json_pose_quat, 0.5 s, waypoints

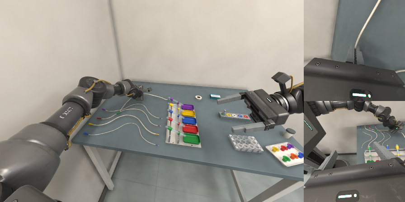R 486 -101 286, -24 90 -37, 95 29 10, 110. L 859 382 36, 80 15 -58, -54 -23 -81, 3. Camera 132 30 543, 76 28 -58, 35 -94 0
{"right": {"position": [0.486, -0.101, 0.286], "rotation": [0.424, -0.468, -0.683, -0.366], "gripper": 0.110}, "left": {"position": [0.859, 0.382, 0.036], "rotation": [0.334, -0.716, 0.525, -0.316], "gripper": 0.003}}

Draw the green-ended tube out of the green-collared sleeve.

{"left": {"position": [0.862, 0.383, 0.033], "rotation": [0.337, -0.714, 0.525, -0.318], "gripper": 0.000}}
